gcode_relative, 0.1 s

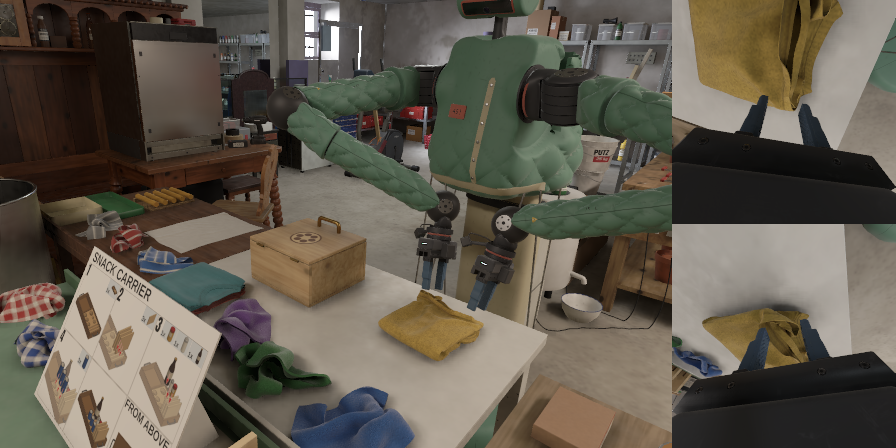R 448 153 60, 30 19 -93, -95 5 -30, 45. L 446 290 64, 34 -6 -94, -94 -4 -33, 44. Camera 1325 799 616, -60 -72 -35, -77 63 2

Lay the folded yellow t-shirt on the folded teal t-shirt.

T1 G91 G1 X-0.4 Y0.4 Z2.2 A-0.3 B0.6 C0.2 S44.5
T2 G91 G1 X-0.4 Y-0.5 Z1.1 A0.2 B0.6 C-0.1 S43.7
